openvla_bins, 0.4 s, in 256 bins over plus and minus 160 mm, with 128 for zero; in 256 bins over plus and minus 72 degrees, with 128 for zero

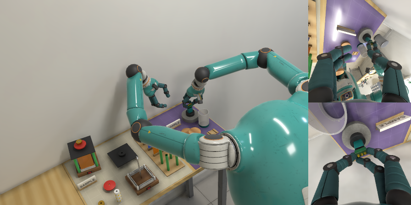R 187 5 1683, -15 56 81, -95 13 -27, 8, tips 0 -14 144, 12 23 147, -12 -2 143. L 53 -12 1591, 61 53 59, 42 -85 32, 38, tips 0 28 146, 12 -27 146, -12 -27 147. Base. Camera 1161, -11 -78 -62

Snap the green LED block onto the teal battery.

129 132 132 128 128 129 0 128 128 128 128 128 128 128 128 128 128 128 128 128 128 128 76 128 128 128 128 128 128 128 128 128 128 128 128
